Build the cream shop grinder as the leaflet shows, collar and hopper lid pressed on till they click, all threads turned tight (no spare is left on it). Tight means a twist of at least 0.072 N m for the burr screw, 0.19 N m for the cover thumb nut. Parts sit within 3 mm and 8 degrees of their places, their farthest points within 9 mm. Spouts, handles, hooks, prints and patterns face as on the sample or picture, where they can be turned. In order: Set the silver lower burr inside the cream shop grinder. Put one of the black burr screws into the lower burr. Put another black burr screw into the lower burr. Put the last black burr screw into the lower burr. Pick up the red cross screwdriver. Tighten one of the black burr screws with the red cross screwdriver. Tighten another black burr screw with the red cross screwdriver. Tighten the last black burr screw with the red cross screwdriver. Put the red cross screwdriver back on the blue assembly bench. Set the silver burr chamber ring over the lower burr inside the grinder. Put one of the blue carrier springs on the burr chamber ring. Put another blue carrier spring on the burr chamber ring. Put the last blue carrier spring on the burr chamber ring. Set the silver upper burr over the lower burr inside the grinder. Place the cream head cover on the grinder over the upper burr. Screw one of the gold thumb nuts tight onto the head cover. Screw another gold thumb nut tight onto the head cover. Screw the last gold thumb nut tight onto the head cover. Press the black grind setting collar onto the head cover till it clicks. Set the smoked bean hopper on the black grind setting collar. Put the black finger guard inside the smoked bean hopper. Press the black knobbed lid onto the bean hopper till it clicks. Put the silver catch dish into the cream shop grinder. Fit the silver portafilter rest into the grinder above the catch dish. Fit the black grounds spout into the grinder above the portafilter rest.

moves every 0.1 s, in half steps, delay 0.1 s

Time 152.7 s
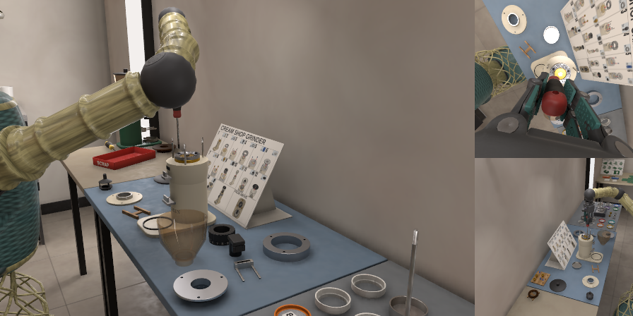C516 R449545587500600498599500485030e462521473

R499518499500508500500
R499512499500516500500
R500506500500530500500
R500504500500544500500
R500504500500564500500e490482496
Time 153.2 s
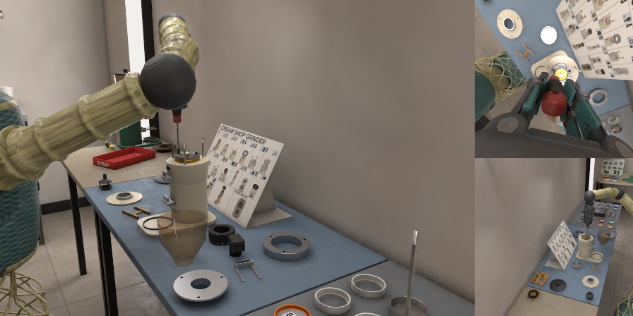C516 R448549587500600499596500472030e461521472

R500502500500582500500
R500502500499594501500e484470494
R500502500497600500500
R499502501497604500500e478462494
R497502500499608499500
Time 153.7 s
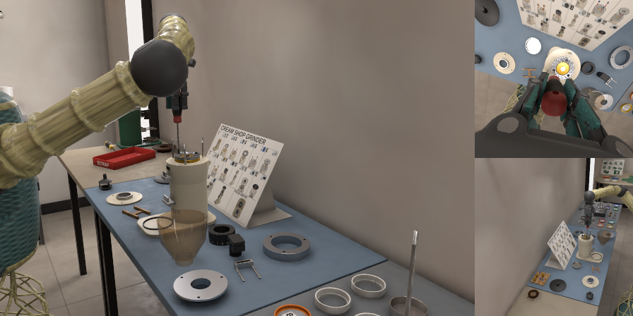C516 R449550587499600499556500417030e457513469

R500502500500608500500e476462494
R500502500499608501500
R500502500499608501500e474462496
R497502500497610500500
R497502500497608500500e469458499
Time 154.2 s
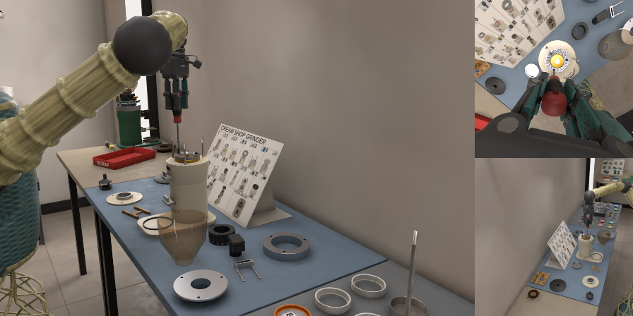C516 R449550587498600500458499409030e450503467

R497502500497608500500
R500502500499610501500e466456502
R500502500499610501500
R499502501499608501500e459452506
R497502500499608501500
